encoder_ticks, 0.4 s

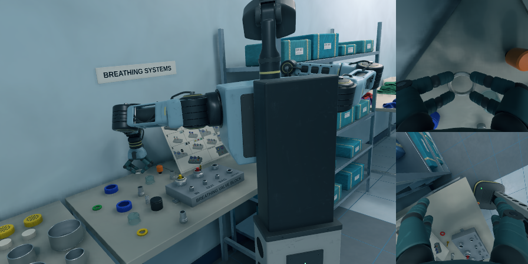R joints 102 61 -89 112 -80 98 45, 434 -241 236, 0 0 -100, -99 -13 0, 112, tips 19 -66 131, 19 66 131, -19 66 131, -19 -66 131. L joints 84 62 -106 66 -84 69 -101, 510 481 22, 0 0 -100, -24 -97 0, 22, tips 19 19 109, 19 -19 108, -19 -20 108, -19 20 108. Torso joints 725. Base. Camera -756 325 525, 96 -11 -25, -13 -99 -9
3212,2741,1034,3325,1137,3168,2558,112,19,-66,131,19,66,131,-19,66,131,-19,-66,131,3001,2755,843,2794,1098,2835,896,22,19,19,109,19,-19,108,-19,-20,108,-19,20,108,725,0,0,2048

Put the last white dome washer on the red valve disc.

3215,2740,1036,3324,1140,3171,2557,112,19,-66,131,19,66,131,-19,66,131,-19,-66,131,3156,2864,840,3069,1050,2964,848,7,19,14,106,19,-11,104,-19,-11,103,-19,12,105,723,0,0,2048
